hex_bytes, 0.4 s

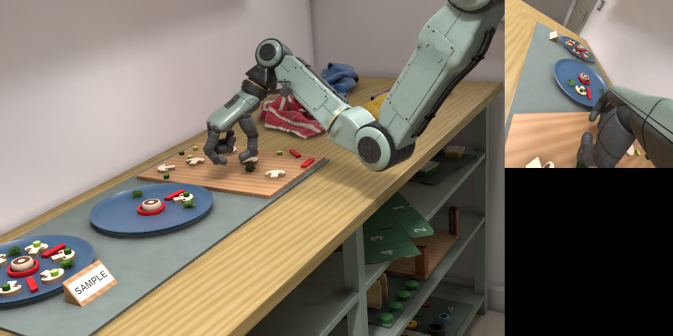R -102 569 1607, -3 100 0, -95 -3 -32, 14, tips 22 33 129, 24 79 131, 8 52 89, -13 48 79. Base. Camera 627, -3 34 94, 99 10 0

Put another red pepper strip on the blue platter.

6263867EB8057FF81EE18800800800800800800800800800800800800800800800
